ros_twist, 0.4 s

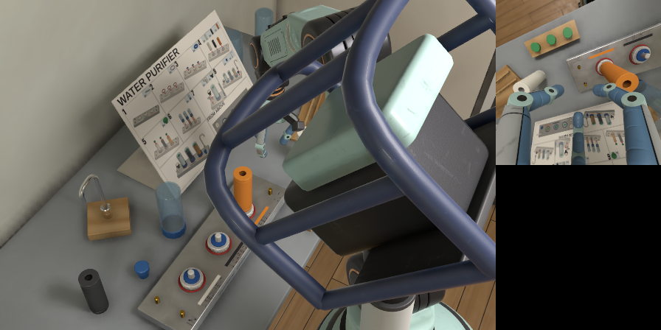R 369 -291 203, 0 1 -100, 77 64 0, 52, tips 0 -34 146, 29 17 146, -30 17 146. Base. Camera -69 547 1189, 34 -57 -75, -86 -50 0

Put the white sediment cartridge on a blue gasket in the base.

twist: {linear: {x: -0.030, y: -0.155, z: -0.026}, angular: {x: -0.02, y: 0.00, z: -0.69}}
gripper: {position: 0.052}
thumb: {thumb_x: 0.000, thumb_y: 0.000, thumb_z: 0.000}
index: {index_x: 0.000, index_y: 0.000, index_z: 0.000}
middle: {middle_x: 0.000, middle_y: 0.000, middle_z: 0.000}
cmd_vel: {linear: {x: 0.000, y: 0.000}, angular: {z: 0.000}}
